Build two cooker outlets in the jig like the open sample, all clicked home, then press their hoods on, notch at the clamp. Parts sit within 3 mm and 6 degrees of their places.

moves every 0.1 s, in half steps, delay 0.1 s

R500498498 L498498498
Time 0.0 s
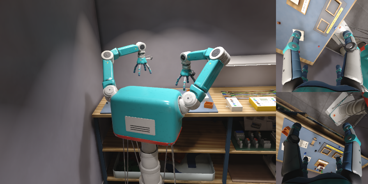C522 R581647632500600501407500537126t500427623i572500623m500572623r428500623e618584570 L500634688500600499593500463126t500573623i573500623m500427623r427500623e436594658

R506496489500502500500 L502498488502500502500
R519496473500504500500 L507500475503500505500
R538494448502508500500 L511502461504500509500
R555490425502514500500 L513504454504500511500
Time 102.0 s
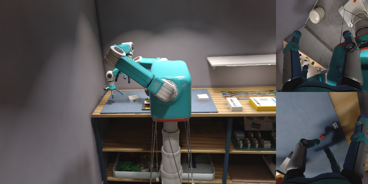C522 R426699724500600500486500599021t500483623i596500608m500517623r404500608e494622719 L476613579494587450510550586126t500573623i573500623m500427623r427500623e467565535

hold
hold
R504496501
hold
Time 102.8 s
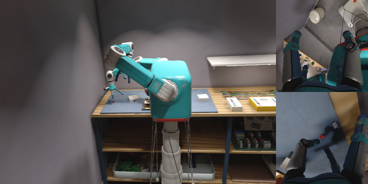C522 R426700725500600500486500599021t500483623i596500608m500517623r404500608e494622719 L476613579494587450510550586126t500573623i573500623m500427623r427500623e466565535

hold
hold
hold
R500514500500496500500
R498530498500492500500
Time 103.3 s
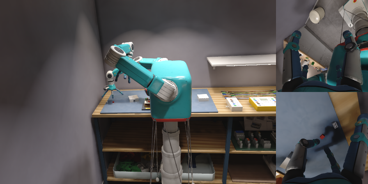C522 R426700725500600500486500599021t500483623i596500608m500517623r404500608e494622719 L476613579494587450510550586126t500573623i573500623m500427623r427500623e466565535

R498542498500492500500
R500544500500494502500
R502536498
R502522500t500504500m500496500
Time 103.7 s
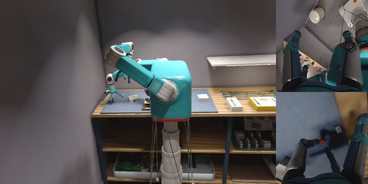C522 R426708724500600500481500598021t500483623i596500608m500517623r404500608e492628716 L476613579494587450510550586126t500573623i573500623m500427623r427500623e466565535

R502512500m500495500
R500504500t500504500
Rt500505500m500495500
Rm500495500
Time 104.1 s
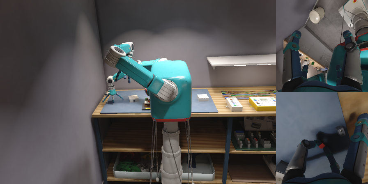C522 R426712724500600500481500598013t500487623i596500608m500513623r404500608e492630715 L476613579494587450510550586126t500573623i573500623m500427623r427500623e466565535

Rt500505500m500495500
Rt500502498m500495497
Rt500506496i497500503m500489494r502500502
R502498500t500510493i495500504m500484489r504500504
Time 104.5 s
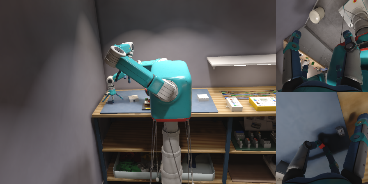C522 R426712724500600500481500598009t500489623i596500608m500511624r404500608e492630715 L476613579494587450510550586126t500573623i573500623m500427623r427500623e466565535

R502486498t500511493i495500504r505500504
R505468497t500511494i495500504m500484491r505500504
R512448482500506500500i495500504m500485491r505500504
R525436454500516500500i495500504r505500504
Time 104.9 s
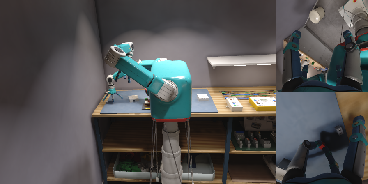C522 R426708724500600500481500598007t500490622i591500613m500510622r409500613e493628716 L476613579494587450510550586126t500573623i573500623m500427623r427500623e466565535

R536438425500522500500i494500504r506500504
R546450407500526498500i494500504r506500504
R546462403500528498500r506500504
R543470410500526500500i495500503r506500503
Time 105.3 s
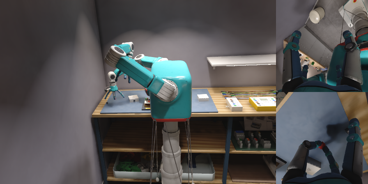C522 R433697707500600501498499600007t500490622i584500618m500510622r415500617e499618722 L476613579494587450510550586126t500573623i573500623m500427623r427500623e466565535

R536476427498518500500
R526482448498510500500
R516488468500506500500i498500501r504500502
hold
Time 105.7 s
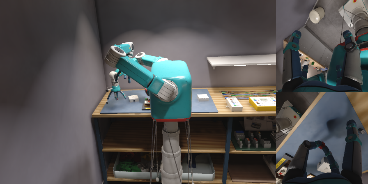C522 R440692693500600500509500600007t500490622i581500620m500510622r421500620e500614724 L476613579494587450510550586126t500573623i573500623m500427623r427500623e466565535

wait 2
Ri498500501r502500500
hold
R500498498
hold
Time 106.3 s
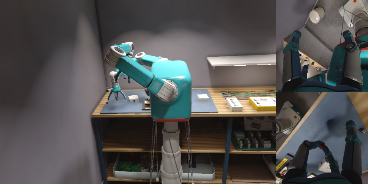C522 R440692692500600500510500599007t500490622i579500621m500510622r425500622e500614724 L476613579494587450510550586126t500573623i573500623m500427623r427500623e466565535

hold
R500496500
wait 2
B495500500
B487500500
